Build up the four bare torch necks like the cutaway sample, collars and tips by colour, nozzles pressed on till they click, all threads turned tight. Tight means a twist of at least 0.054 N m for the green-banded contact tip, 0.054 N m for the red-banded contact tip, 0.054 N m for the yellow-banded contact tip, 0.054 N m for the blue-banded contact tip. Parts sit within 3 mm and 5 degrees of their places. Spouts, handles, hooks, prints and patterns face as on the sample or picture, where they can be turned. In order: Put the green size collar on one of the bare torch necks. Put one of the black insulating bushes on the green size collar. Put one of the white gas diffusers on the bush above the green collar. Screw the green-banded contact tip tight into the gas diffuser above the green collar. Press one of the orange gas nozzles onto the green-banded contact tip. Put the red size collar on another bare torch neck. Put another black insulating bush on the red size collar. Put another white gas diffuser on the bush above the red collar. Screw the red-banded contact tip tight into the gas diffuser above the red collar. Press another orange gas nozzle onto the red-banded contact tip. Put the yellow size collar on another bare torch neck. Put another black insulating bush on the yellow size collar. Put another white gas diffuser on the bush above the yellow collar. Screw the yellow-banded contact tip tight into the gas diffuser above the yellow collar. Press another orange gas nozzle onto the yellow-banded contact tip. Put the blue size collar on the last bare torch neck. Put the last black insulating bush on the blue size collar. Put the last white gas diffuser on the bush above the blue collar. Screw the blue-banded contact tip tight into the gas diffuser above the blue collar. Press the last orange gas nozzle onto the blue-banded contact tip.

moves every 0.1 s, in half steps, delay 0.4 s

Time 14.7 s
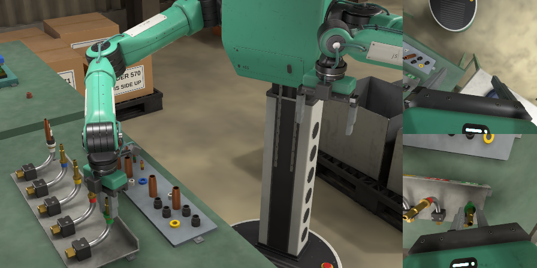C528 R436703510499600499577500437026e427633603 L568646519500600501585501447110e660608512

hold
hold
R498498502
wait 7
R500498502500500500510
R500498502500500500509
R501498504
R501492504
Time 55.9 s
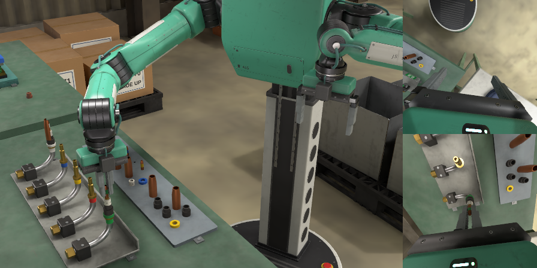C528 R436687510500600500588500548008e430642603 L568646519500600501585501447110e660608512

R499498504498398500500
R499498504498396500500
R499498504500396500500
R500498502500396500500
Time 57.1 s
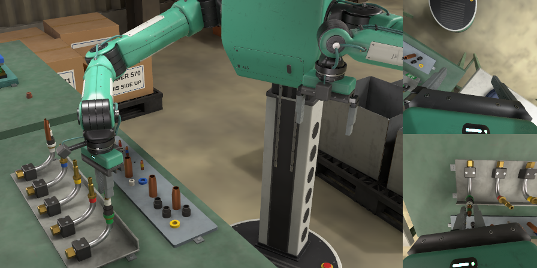C528 R436688510500600500423500564017e427634604 L568646519500600501585501447110e660608512

R498498502500394500500
R501498504500394500500
R501498504500396500500
R499498504500396500500
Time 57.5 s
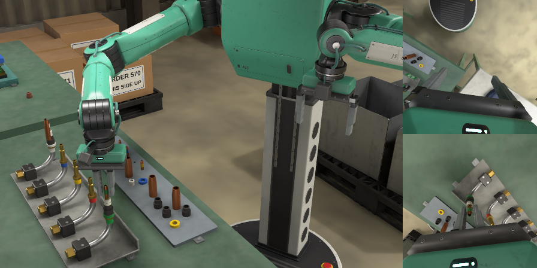C528 R436688510500600500400500492017e426632604 L568646519500600501585501447110e660608512

R499498504500396500500
R498498502500394500500
R500498502500396500500
R501498504500396500500
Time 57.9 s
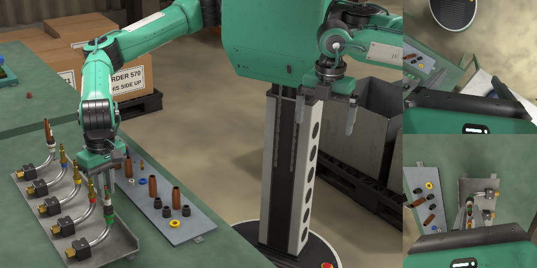C528 R436688510500600500435500424017e425629604 L568646519500600501585501447110e660608512

R501498504500396500500
R499498504500396500500
R498496502500396500500
R500498502500398500500
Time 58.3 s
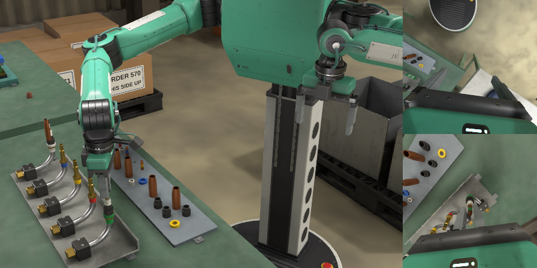C528 R436688510500600500508500400017e425627603 L568646519500600501585501447110e660608512

R500498502500412500500
R501498504500432500500
R499498504500462500500
hold
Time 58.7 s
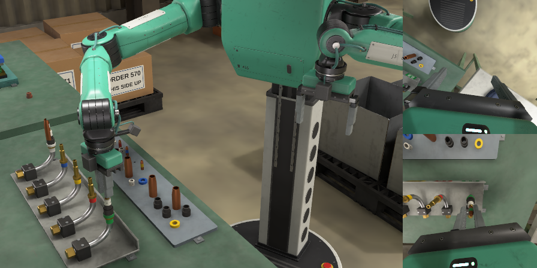C528 R436688510500600500576500434017e424626604 L568646519500600501585501447110e660608512

R500498502500498500500
hold
hold
R499498504500532500482
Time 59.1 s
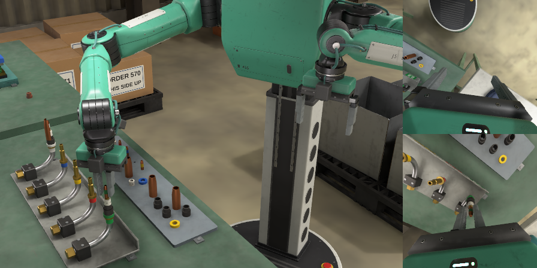C528 R436688510500600500598500479017e424625603 L568646519500600501585501447110e660608512

R499498504500564500500
R497498505500586500500
R497498505498598500500
R497498505498604500500
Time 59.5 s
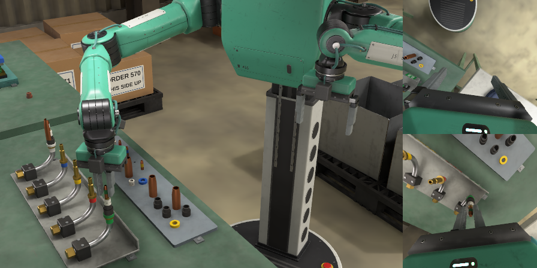C528 R436688510500600500598500480017e424625603 L568646519500600501585501447110e660608512

R495498505500606500500e506514497
R495498505500606500500
R495498505500606500500
R495498505500606500500
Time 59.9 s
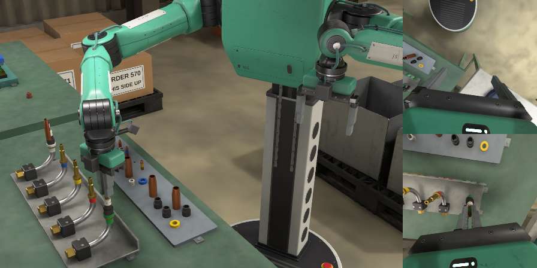C528 R436688510500600499571500430008e425626603 L568646519500600501585501447110e660608512

R495498505500608500500
R495498507500606500500
R495498507500606500500
R495498507500606500500
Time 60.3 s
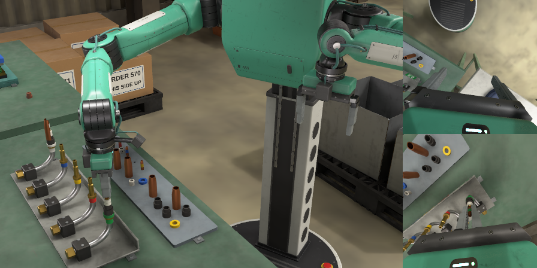C528 R436688510500600500502500400008e425628603 L568646519500600501585501447110e660608512

R495498507500606500500
R495498507500606500500
R495498507500606500500e508518497
R497498507500606500500
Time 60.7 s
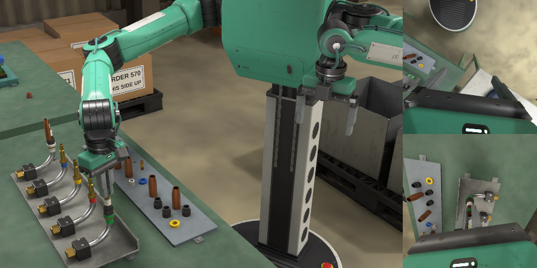C528 R436688510500600499430500428008e425630604 L568646519500600501585501447110e660608512

R497498509500606500500
R497498509500606500500
R497498509500606500500
R497498507500606500500
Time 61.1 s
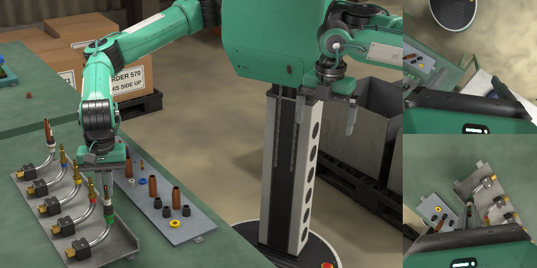C528 R436688510500600499400500498008e426632604 L568646519500600501585501447110e660608512

R497498507500606500500
R499498506500606500500
R499498506500606500500
R499498506500606500500
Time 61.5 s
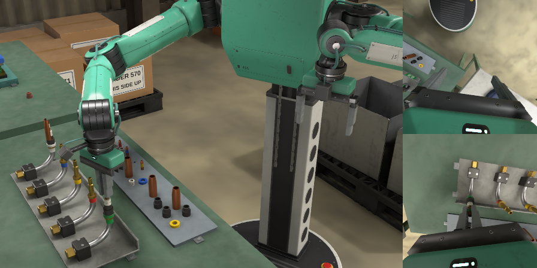C528 R436688510500600499428500569008e426635604 L568646519500600501585501447110e660608512

R499498506500606500500
R499498504500606500500
R499498504500602500500
R499498504500588500500
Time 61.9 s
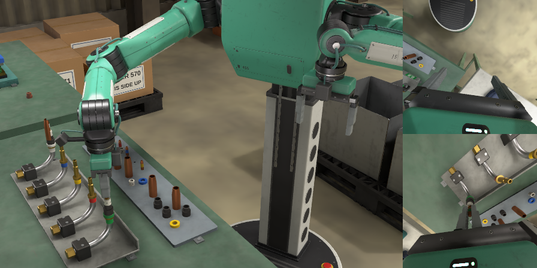C528 R436688510500600499497501600008e427637604 L568646519500600501585501447110e660608512

R499498504500568500500
R499498504498538500500
R499498504498514500500
R499498504500502500500
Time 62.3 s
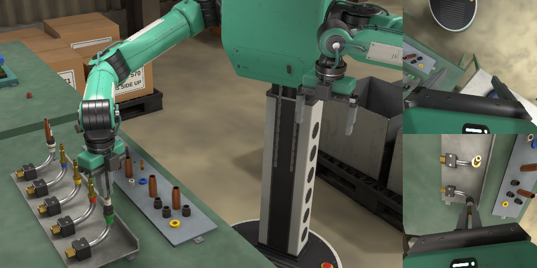C528 R436688510500600500568500573008e429640604 L568646519500600501585501447110e660608512

hold
R498498502500494500510
R498498502500470500508
R499498504500440500500
